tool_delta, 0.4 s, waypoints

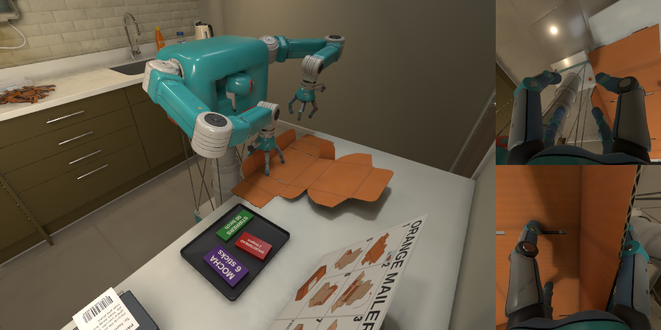R 50 562 806, -4 100 3, -8 -3 100, 126, tips 0 -73 123, 73 0 123, 0 72 123, -73 0 123. L 226 463 1039, -9 99 12, 94 13 -33, 69, tips 0 41 123, 41 0 123, 0 -41 123, -41 0 123. Base. Camera 1377, -2 58 81, 100 3 0

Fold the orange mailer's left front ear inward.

R503502505497502500491t500509503i499500499m500501500r508500502 L527482551505505518558t500536497i538500497m500461497r461500497
